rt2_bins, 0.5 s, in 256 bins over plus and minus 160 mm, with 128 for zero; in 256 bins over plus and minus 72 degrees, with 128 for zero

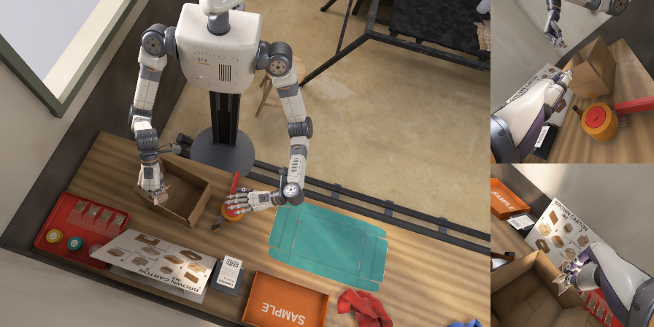R 561 -139 1096, 8 11 -99, 99 7 9, 0, tips 13 37 125, 25 49 125, 5 51 126, -10 43 56, -22 42 51. L 523 191 963, 10 -41 -91, -21 88 -42, 30, tips 56 -104 74, 27 -144 97, 5 -153 102, -18 -145 97, -40 -123 85. Base. Camera 875 156 2241, -38 0 -92, -14 99 6

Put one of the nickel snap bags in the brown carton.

0 109 185 98 120 120 139 255 128 128 128 128 128 128 128 128 128 128 128 128 128 128 128 128 128 128 128 128 128 175 128 128 128 128 128 128 128 128 128 128 128 128 128 128 128 128 128 128
